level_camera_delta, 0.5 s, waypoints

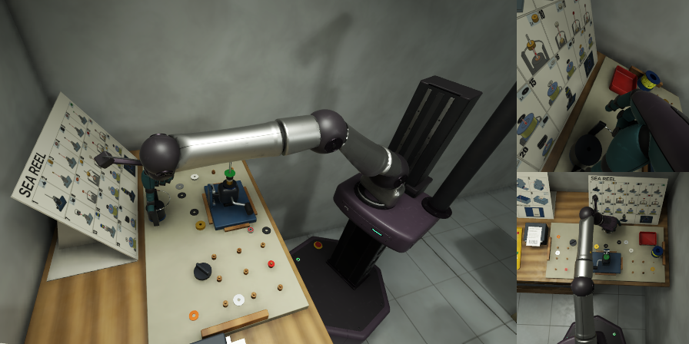R -233 518 504, -17 98 -5, -27 0 96, 69, tips 15 -11 123, 15 104 124, 6 43 74, -10 40 66, -22 39 59. Base. Camera 1484, 6 64 77, 100 -9 0

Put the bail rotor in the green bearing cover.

R505520498500502500500t500501501m500500500r500500500l500500500 B500500500
